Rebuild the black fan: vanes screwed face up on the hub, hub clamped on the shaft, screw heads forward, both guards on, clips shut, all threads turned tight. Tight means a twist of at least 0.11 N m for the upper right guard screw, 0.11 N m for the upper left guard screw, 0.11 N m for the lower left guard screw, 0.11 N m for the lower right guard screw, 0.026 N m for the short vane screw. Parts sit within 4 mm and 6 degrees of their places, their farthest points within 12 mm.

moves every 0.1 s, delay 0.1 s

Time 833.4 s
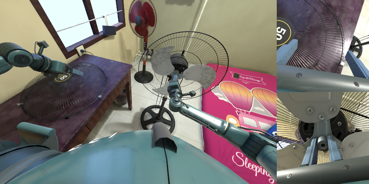C549 R562599369527498596549587489023e599588264 L408581353515579560598496481110e367542253 E511549

R501499505
R501499505
R501499505
R501499505
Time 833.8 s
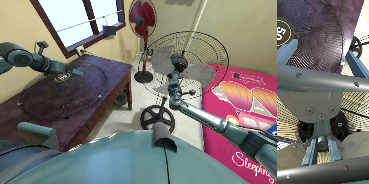C549 R562599371527498596549587489023e599588265 L408581353515579560598496481110e367542253 E511549

R499499499
hold
hold
hold
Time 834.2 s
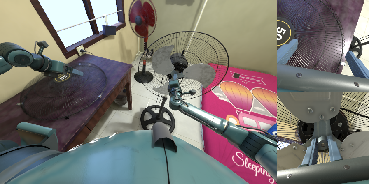C549 R562599371527498596549587489023e599588265 L408581353515579560598496481110e367542253 E511549

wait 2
R500499501
R500499503
R501499504
R500499500
hold
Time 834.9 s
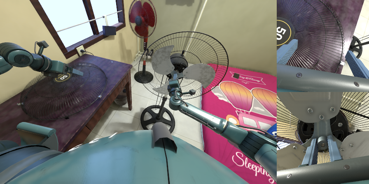C549 R562599371527498596549587489023e599588265 L408581353515579560598496481110e367542254 E511549

hold
hold
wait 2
R499500500500500500510
R499500500500500500505
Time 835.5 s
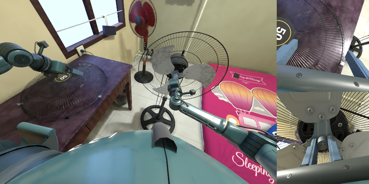C549 R563599371527498596549587489023e599588265 L408581353515579560598496481110e367542253 E511549

hold
hold
hold
hold
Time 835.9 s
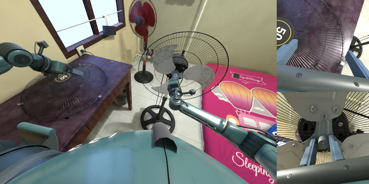C549 R562599371527498596549587489028e599588265 L408581353515579560598496481110e367542253 E511549

hold
hold
hold
R501501500
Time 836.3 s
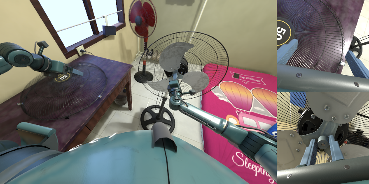C549 R562599371527498596549587489028e599588265 L408581353515579560598496481110e367542253 E511549

hold
hold
hold
R495505501
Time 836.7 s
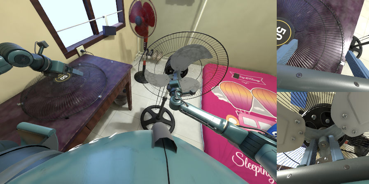C549 R563599371527497596549587489028e599588265 L408581353515579560598496481110e367542254 E511549

R490507501
R486509501
R484509501498500500491
R485507502492502502500
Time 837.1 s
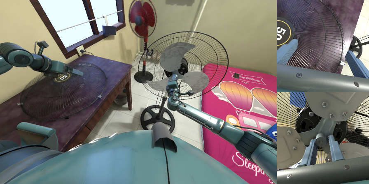C549 R561601371528498596548587488027e596589266 L408581353515579560598496481110e367542253 E511549

R488508501486506504500
R490511501481508505500
R490512500479509506500
R492512499480508506493
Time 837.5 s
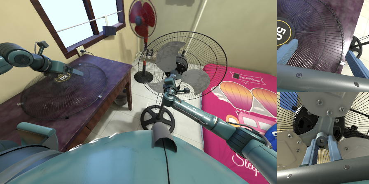C549 R558601373537511592544586472023e591589270 L408581353515579560598496481110e367542254 E511549

R494512499484506505500
R496512499488503504500
hold
hold
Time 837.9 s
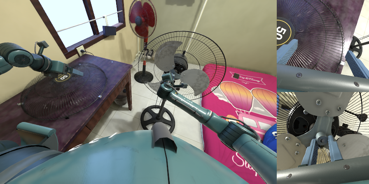C549 R556601373544527585537582455024e586589274 L408581353515579560598496481110e367542254 E511549

hold
hold
hold
R498512499496500502500
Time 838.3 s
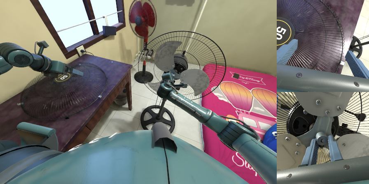C549 R556601373544528585536581454024e586588274 L408581353515579560598496481110e367542254 E511549

R499511500503496500500
R499511501511491497500
R500510501519486495500
R499510500523484494490e518503483
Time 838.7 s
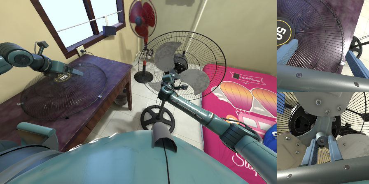C549 R556601373542522588539583461024e588589272 L408581353515579560598496481110e367542254 E511549

R499509499524483493490e514501488
R499510499523483493490e507501493
R498511498521484493490e502501498
R497512497518486494490
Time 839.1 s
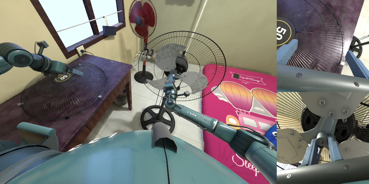C549 R556600374519480596553584507025e594590267 L408581353515579560598496481110e367542254 E511549

R496512497512489495490
R498512499503495497490
R499512499492502500490
R499512499484507503490
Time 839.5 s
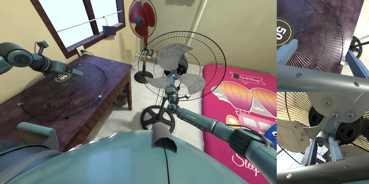C549 R556600373507463593555579527026e593590268 L408581353515579560598496481110e367542254 E511549

R500512499477512506500
R500512500472515508500e494503500
R500511501470516508500e489500509
R500511501470516508496
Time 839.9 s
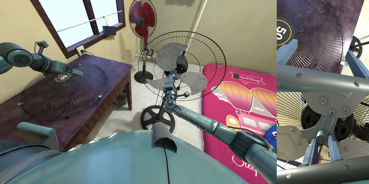C549 R556601372524490596551586496023e593591267 L408581353515579560598496481110e367542254 E511549

R501511502473514508500
R501510502477512507490
R502510502485507505490
R504509501492503502490
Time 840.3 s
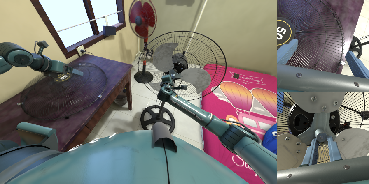C549 R555601372542526587537582457021e586590273 L408581353515579560598496481110e367542254 E511549

R505507500497502501491
R506504500
hold
R503498501501500500500
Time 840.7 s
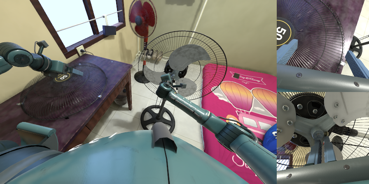C549 R555604372544533584535580451008e584590273 L408581353515579560598496481110e367542253 E511549

R502495501503499499500
hold
hold
R500500499500500500500
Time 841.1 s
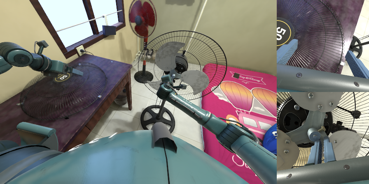C549 R555605372543532584535580451007e585590273 L408581353515579560598496481110e367542253 E511549

hold
hold
L500500500
hold
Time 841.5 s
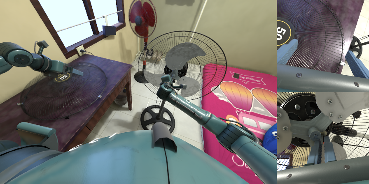C549 R555605372543532584535580451008e585590273 L408581353515579560598496481110e367542253 E511549

hold
hold
hold
hold
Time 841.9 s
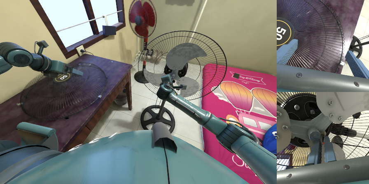C549 R555605371543532584535580451008e585590273 L408581353515579560598496481110e367542253 E511549

hold
hold
hold
hold
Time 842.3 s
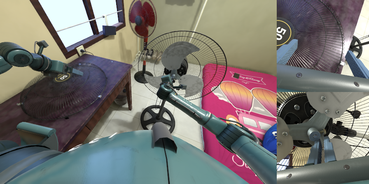C549 R555605372543532584535580451008e585590273 L408581353515579560598496481110e367542253 E511549

hold
hold
hold
hold
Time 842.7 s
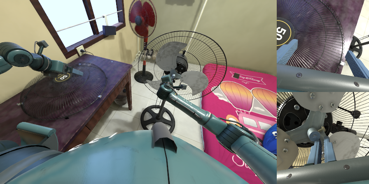C549 R555605371543532584535580451008e585590273 L408581353515579560598496481110e367542253 E511549

hold
hold
R495500494500499497512
R492502489501498493500
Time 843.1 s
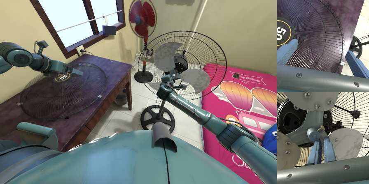C549 R555605371543532584535580451008e585590273 L408581353515579560598496481110e367542253 E511549

R494504490501497484500
R500503496501495475500
R503502500501494470500
R503501500501493469500
